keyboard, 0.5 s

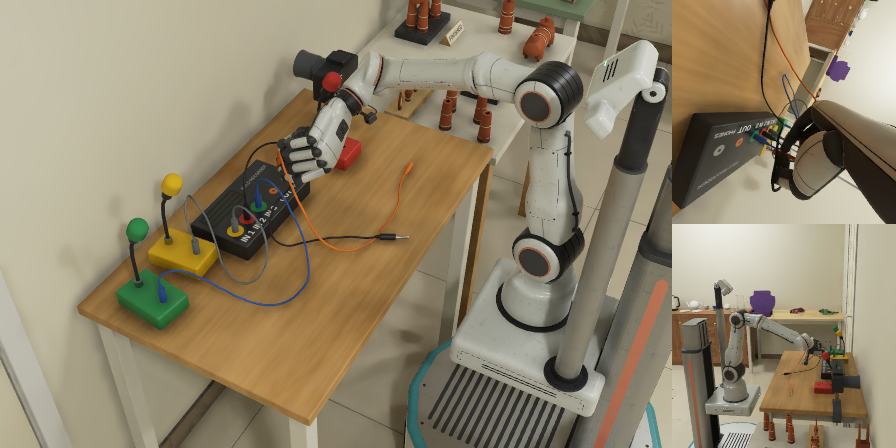R -133 1129 1387, -92 39 -1, 10 21 -97, 0, tips 25 53 155, 26 77 157, 9 64 89, -15 61 80, -31 59 72. Base. Camera 1266, 0 69 73, 100 0 0

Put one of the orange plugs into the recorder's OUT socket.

> a11 f35 w19 k12 e10 l5
